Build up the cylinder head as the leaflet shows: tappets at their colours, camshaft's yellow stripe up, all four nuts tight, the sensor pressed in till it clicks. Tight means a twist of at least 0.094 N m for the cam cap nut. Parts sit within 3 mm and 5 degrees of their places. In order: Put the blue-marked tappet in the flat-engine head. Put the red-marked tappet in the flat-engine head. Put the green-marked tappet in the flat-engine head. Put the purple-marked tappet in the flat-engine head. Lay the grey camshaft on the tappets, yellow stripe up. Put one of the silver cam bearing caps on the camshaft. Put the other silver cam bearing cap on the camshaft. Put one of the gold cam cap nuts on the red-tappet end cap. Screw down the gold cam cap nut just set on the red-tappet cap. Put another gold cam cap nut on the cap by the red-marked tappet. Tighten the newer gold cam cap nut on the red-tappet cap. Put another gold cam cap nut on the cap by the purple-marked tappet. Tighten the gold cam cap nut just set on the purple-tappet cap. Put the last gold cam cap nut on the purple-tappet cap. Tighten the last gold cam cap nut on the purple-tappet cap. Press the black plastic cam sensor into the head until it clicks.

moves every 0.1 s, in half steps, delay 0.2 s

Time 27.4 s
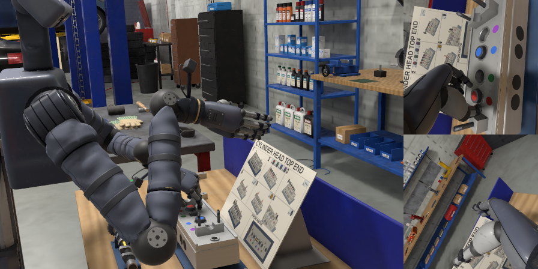C513 R525554544559516579575527439096t515488623i521606624m504606625r487607622l472604602e468605474 L484636599520590539412500547025t515481625i515425626m506456573r490459564l479461557e414597663

Lr500501501l500500501
L500498500r500501501
L500482500m500500501
L500462500e515484506
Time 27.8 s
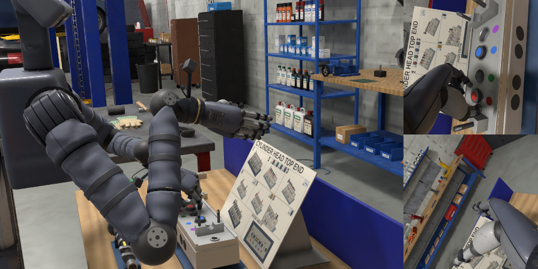C513 R525555544559516579575527439096t515488623i521606624m504606625r487607622l472604602e468605474 L484636599520590539412500547025t515481625i515425626m506456574r490460565l479461559e414597663

L500440500
L498426501
L499418498
L499418498t500503500i500498500
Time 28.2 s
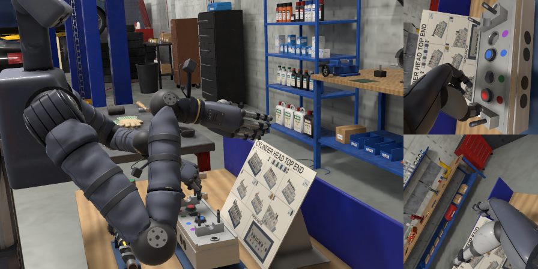C513 R525555544559516579575527439096t515488623i521606624m504606625r487607622l472604602e468605474 L484624600521590539412500547025t515481625i515425626m506456574r490460566l479461559e418593664

L500432500
L500452500
L500474500
hold
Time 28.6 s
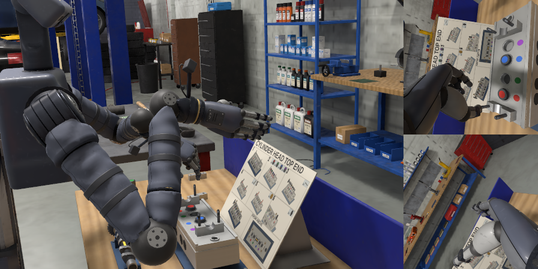C513 R525555544559516579575527439096t515488623i521606624m504606625r487607622l472604602e468605474 L484610599521590539412500547028t515483625i515423626m506456574r490460566l479461559e424588664

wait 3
L501500502
L504502505498500501500
L507502509e491506502
L510504515498500504500e486514498
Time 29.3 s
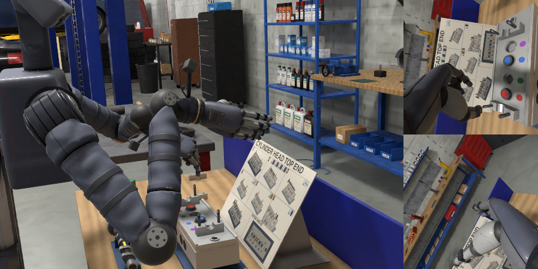C513 R525555544559516579575527439096t515488623i521606624m504606625r487607622l472604602e468605474 L484609600520590539412500547029t515484625i515423626m506456574r490460566l479461559e424588664

L510504520498500507500e482520496
L514506524495500507500e478522497
L513508530495502507500e472526497
L515510539493502508500e466530496
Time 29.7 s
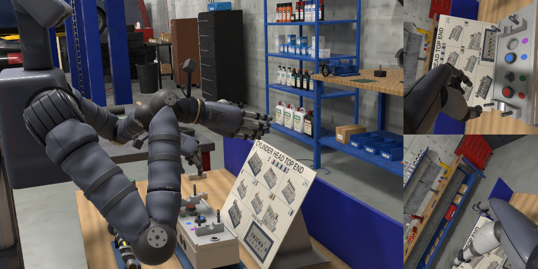C513 R525554544559516579575527439096t515488623i521606624m504606625r487607622l472604602e468605474 L486610603517591537412497547029t515484625i515423626m506456574r490460566l479461559e421592664

L514512547493500508500e463530496
L513516556493500508500e459530494
L509520564492500509500e454532493
L507524573491500507500e449532494
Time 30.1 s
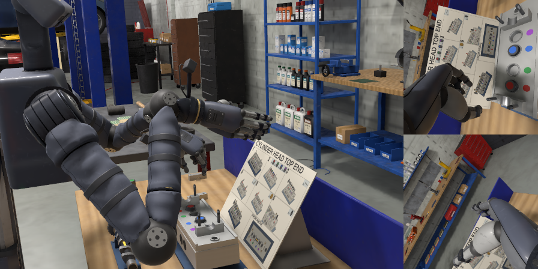C513 R525554544559516579575527439096t515488623i521606624m504606625r487607622l472604602e468605474 L490613613511594532413494548029t515484625i515423626m506456574r490460566l479461559e413598663

L500528584489498506500e444532493
L493532595491498505500e441530493
L485536601492496503500e437526491
L476538608491496502500e434522491
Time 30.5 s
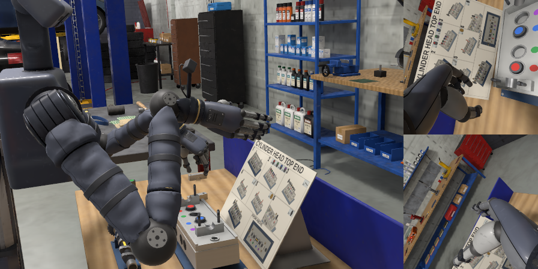C513 R525555544559516579575527439096t515488623i521606624m504606625r487607622l472604602e468605474 L490618628507597525413494548029t515484625i515423626m506456574r490460566l479461559e401604661

L465540614493496501500e431518490
L454540620494494499500e431516490
L444540623496492498500e431512490
L434538626499490496500e430508492
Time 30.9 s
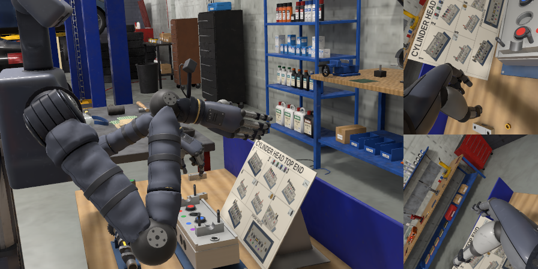C513 R525555544559516579575527439096t515488623i521606624m504606625r487607622l472604602e468605474 L482628655505598518411496545029t515484625i515423626m506456574r490460566l479461559e387609659

L425534625502490496500e431504490
L416528622503490495500e433500489
L409524617506490495500e434496491
L404518611509488495500e437492491
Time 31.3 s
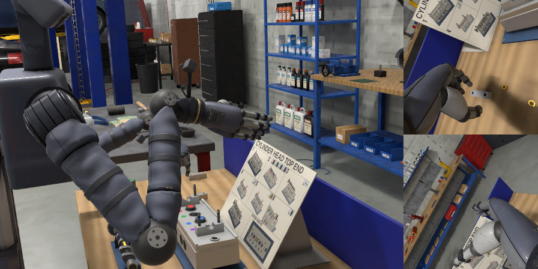C513 R525554544559516579575527439096t515488623i521606624m504606625r487607622l472604602e468605474 L469634678507598518408499540029t515484625i515423626m506456574r490460566l479461559e372610657

L402512605511488494500e441490490
L401506598512490496500e445488492
L406502587513490497500
L411496578513490497500
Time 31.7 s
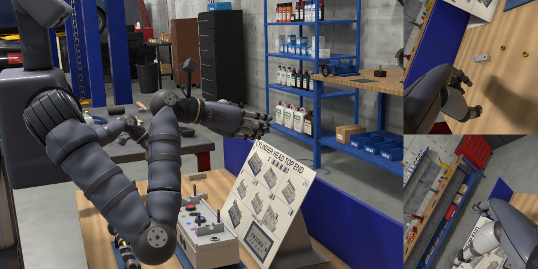C513 R525555544559516579575527439096t515488623i521606624m504606625r487607622l472604602e468605474 L445638705510596526405501531029t515484625i515423626m506456574r490460566l479461559e359608655

L418492570513492497500
L426490558512492499500
L437490547510494500500
L450492537510496500500
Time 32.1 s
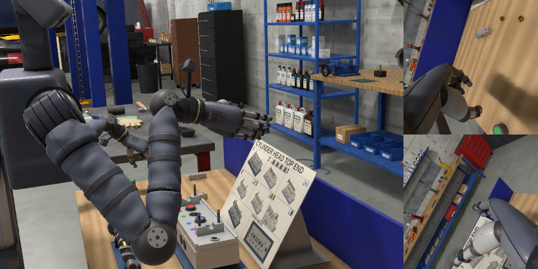C513 R525554544559516579575527439096t515488623i521606624m504606625r487607622l472604602e469605474 L429636719510594534404501526029t515484625i515423626m506456574r490460566l479461559e351605653

L463492527507496499500
L475494517
L488498507501498502500
L497500502
